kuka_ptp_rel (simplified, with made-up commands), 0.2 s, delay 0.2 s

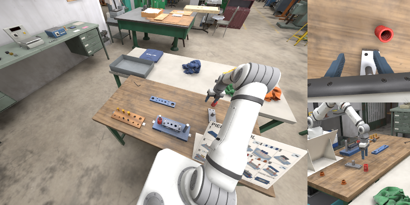R joints 2 50 81 0 49 -19, 690 -21 95, -2 0 -100, 30 -95 0, 62. Torso joints 582. Base. Camera -8 182 766, 56 26 -79, 42 -91 0

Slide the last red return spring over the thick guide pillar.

PTP_REL {A1 1.14, A2 2.79, A3 -5.14, A4 -0.03, A5 2.32, A6 -1.13}
